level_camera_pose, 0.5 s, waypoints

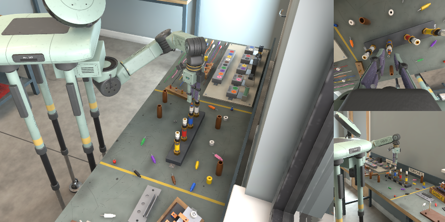R 111 798 1049, 0 100 0, -64 0 -77, 24. Base. Camera 1854, 0 64 77, 100 0 0
R528700512500600500436500423024 B500500500

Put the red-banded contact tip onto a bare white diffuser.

R522700535500600500507500400024
